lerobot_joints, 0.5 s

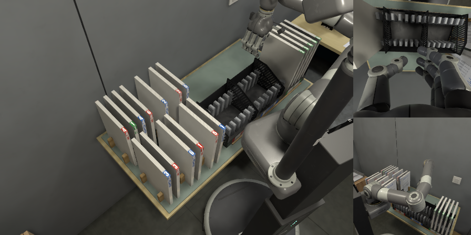R joints 75 80 103 111 -113 121 -111, 515 -133 363, -3 6 -100, -31 95 6, 21, tips 0 -23 176, 30 21 178, 0 21 178, -30 21 178. Torso joints 977. Base. Camera -269 612 1261, 53 -23 -82, -42 -91 -2
{"j1.pos": 75.2, "j2.pos": 79.6, "j3.pos": 103.3, "j4.pos": 111.0, "j5.pos": -113.3, "j6.pos": 120.8, "j7.pos": -110.7, "grip.pos": 14, "thumb_x.pos": 0.0, "thumb_y.pos": -23.4, "thumb_z.pos": 175.9, "index_x.pos": 30.3, "index_y.pos": 21.3, "index_z.pos": 178.4, "middle_x.pos": 0.0, "middle_y.pos": 21.1, "middle_z.pos": 178.2, "ring_x.pos": -30.3, "ring_y.pos": 21.0, "ring_z.pos": 177.8, "t1.pos": 977.1, "forward.pos": 0.0, "left.pos": 0.0, "turn_left.pos": 0.0}

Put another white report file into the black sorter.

{"j1.pos": 59.8, "j2.pos": 82.0, "j3.pos": 106.1, "j4.pos": 116.2, "j5.pos": -114.0, "j6.pos": 121.7, "j7.pos": -90.4, "grip.pos": 14, "thumb_x.pos": 0.0, "thumb_y.pos": -22.9, "thumb_z.pos": 175.9, "index_x.pos": 30.3, "index_y.pos": 21.2, "index_z.pos": 178.3, "middle_x.pos": 0.0, "middle_y.pos": 21.0, "middle_z.pos": 178.2, "ring_x.pos": -30.3, "ring_y.pos": 20.9, "ring_z.pos": 177.8, "t1.pos": 976.4, "forward.pos": 0.0, "left.pos": 0.0, "turn_left.pos": 0.0}
